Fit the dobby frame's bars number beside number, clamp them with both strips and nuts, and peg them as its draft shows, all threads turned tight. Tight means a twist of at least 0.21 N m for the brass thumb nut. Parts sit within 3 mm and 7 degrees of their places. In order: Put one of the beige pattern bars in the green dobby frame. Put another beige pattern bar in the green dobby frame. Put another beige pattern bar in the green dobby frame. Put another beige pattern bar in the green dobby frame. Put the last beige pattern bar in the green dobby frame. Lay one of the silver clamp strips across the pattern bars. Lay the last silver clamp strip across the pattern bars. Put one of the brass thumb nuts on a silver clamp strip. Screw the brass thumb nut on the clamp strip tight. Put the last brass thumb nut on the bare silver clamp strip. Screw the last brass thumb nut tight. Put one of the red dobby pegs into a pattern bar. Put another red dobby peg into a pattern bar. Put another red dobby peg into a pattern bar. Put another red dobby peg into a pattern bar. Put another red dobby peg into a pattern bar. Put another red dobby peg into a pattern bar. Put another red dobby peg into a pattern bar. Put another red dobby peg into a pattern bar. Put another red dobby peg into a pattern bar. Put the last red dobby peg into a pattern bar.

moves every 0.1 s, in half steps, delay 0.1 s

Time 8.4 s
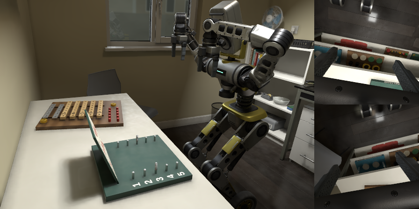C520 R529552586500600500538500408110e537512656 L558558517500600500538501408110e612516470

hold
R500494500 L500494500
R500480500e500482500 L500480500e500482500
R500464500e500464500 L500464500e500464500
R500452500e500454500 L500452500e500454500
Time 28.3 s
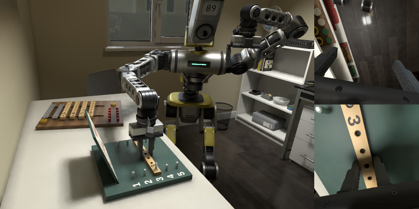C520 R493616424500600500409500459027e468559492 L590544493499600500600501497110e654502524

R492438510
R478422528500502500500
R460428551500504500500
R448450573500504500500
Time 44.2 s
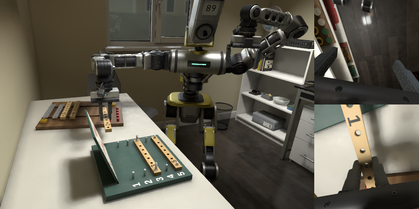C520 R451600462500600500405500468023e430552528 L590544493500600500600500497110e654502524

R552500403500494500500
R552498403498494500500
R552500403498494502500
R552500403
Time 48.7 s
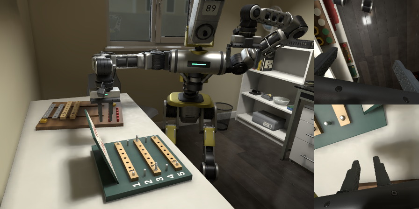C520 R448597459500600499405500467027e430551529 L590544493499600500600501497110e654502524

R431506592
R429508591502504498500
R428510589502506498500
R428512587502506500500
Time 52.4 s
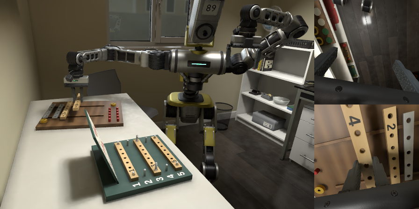C520 R405601514499600500402499478023e427549583 L590544493499600500600501497110e654502524

R584500424500494498500
R583500426500494500500
R583500426500496500500
R583500426498496500500
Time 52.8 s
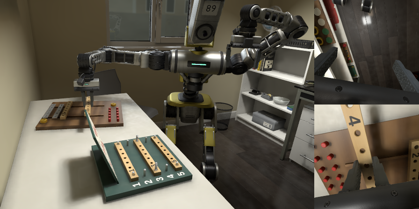C520 R423601498499600500403500475023e424550570 L590544493499600500600501497110e654502524

R582500424498494498500
R582500424
R582500424500496500500
R583500426500496500500
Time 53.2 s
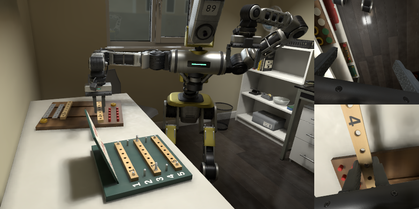C520 R439601484500600500404500472023e423551557 L590544493500600500600500497110e654502524

R583500426500494500500
R582500425e523500405
R582500425498496500500e530496406
R582498425498494500500
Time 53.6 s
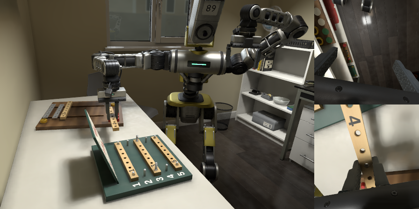C520 R456601468500600501405500469023e427552537 L590544493500600500600500497110e654502524

R583500426
R584500424500496500500
R582500425498494500500
R582498425498494500500
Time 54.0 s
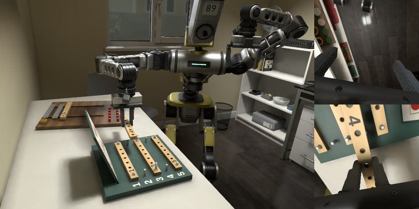C520 R474601452500600501406500465023e437552517 L590544493500600500600500497110e654502524

R582498425498496500500
R583500426500496500500
R582500425500494500500
R571500436
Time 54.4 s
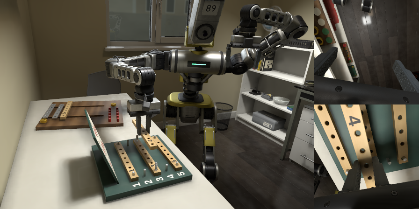C520 R494601435500600501408501461023e458552497 L590544493500600500600500497110e654502524

R553500452
R531500472498498500500
R511498488498498500500
hold
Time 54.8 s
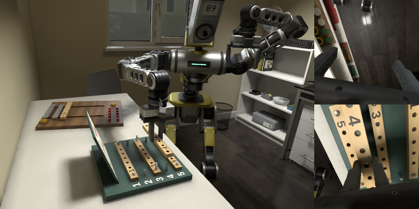C520 R502601428500600500408500460023e468551491 L590544493499600500600501497110e654502524

hold
R500504500
R500518500
R500536500
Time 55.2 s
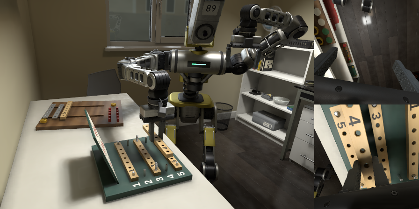C520 R502602428500600500408500460023e468552492 L590544493499600500600501497110e654502524

R500544500
R498542502
R498536500
R500532500
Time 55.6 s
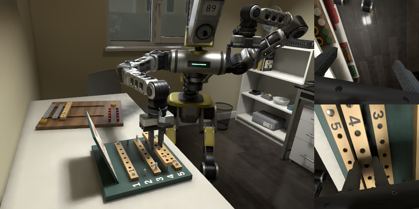C520 R501611428500600500408500460023e468556492 L590544493499600500600501497110e654502524

R502528500
R500526500
R500518500
R500506500
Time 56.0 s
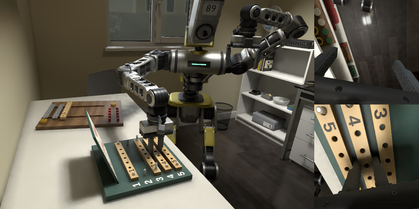C520 R501616428500600500408500460023e468558492 L590544493499600500600501497110e654502524

hold
hold
R500502500500500500510
R500502500500500500504
hold
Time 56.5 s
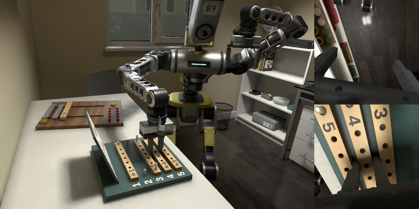C520 R501616428500600500408500460027e468559492 L590544493499600500600501497110e654502524

hold
R500486500
R500464500
R490440506
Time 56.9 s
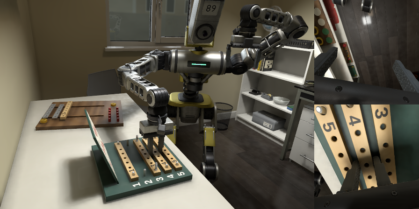C520 R501613428500600500408500460027e468557492 L590544493499600500600501497110e654502524

R473424521500502500500
R451430538
R431452555500504500500
R421472565
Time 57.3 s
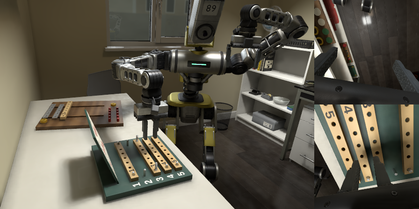C520 R492599435500600499408500461027e456552498 L590544493499600500600501497110e654502524

R416478568500504500500
R416478568502504500500
R416478568502504500500
R416480568502504500500
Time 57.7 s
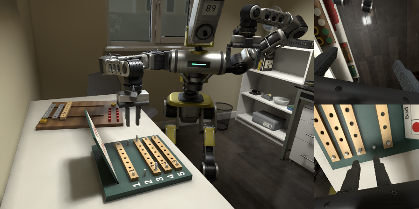C520 R474594450500600499407500464027e440551513 L590544493499600500600501497110e654502524

R413482569500506500500
R413484569
R415488570502504498500
R416494568502504500500
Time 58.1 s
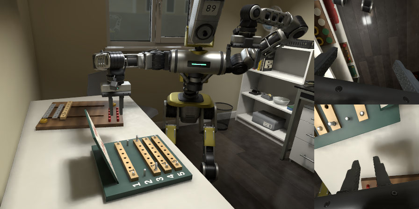C520 R458591463500600499406500467027e431550526 L590544493499600500600501497110e654502524

R414498567502504500500
R413502569500504500500
R413504569500506500500
R414508567
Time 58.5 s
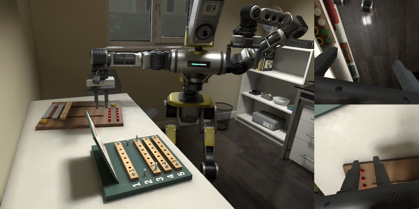C520 R437591479500600499404500471027e424550549 L590544493499600500600501497110e654502524

R416512568502504500500
R416518568502504500500
R416520568500504500500
R416522568500504500500e503504564
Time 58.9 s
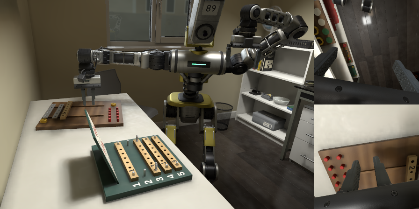C520 R419595493500600500404500473027e423550565 L590544493499600500600501497110e654502524

R416526568500506500500e504504556
R416528566e506504550
R416528566500504502500e507500542
R416528566502504502500e507502534
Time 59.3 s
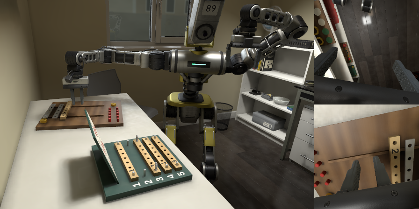C520 R401600508500600499403500476027e425551576 L590544493499600500600501497110e654502524

R418526566502504500500
R428524558500504500500
R445518545
R465510529500502502500
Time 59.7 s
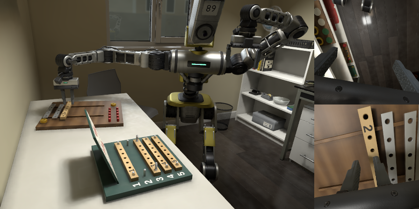C520 R388605519501600500402500479027e426551580 L590544493499600500600501497110e654502524

R485504511
hold
hold
R500500500
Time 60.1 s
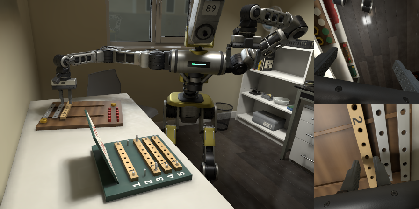C520 R384606521500600500402500479027e426550581 L590544493499600500600501497110e654502524

hold
R500510500500500500505
R500528500
R498540500
R498540500
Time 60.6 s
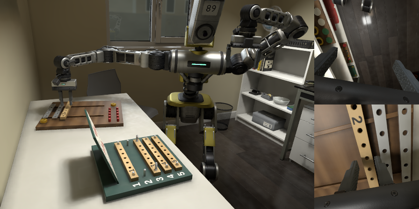C520 R384610521500600500402500479032e426550580 L590544493499600500600501497110e654502524

R500530500
hold
hold
R500500498
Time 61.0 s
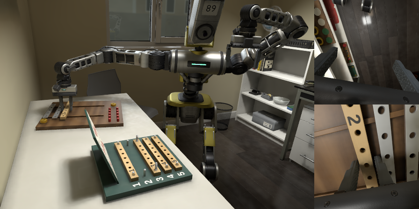C520 R384615521500600500402500479032e426550580 L590544493499600500600501497110e654502524

hold
R500500500500500500468
hold
hold
hold
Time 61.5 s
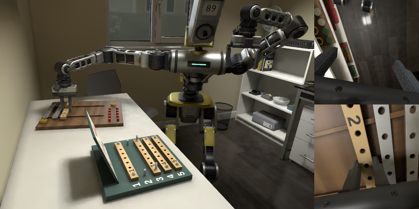C520 R384615521500600500402500479023e426550580 L590544493499600500600501497110e654502524

R500488500
R500464500
R514442491e499504504
R536432475
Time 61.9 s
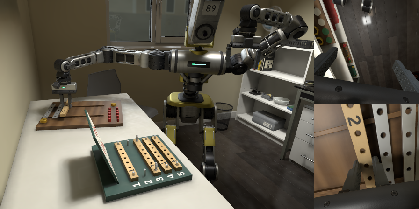C520 R384610521500600500402500480023e426550580 L590544493499600500600501497110e654502524

R558444457502498498500
R577470445502496498500
R587492437500494500500
R592500436
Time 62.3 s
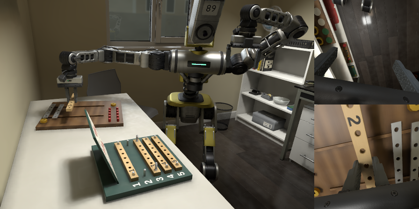C520 R398600512500600500403500478023e426550578 L590544493499600500600500497110e654502524

R592500434498496498500
R590500433500496498500
R588502433500494500500
R587500431
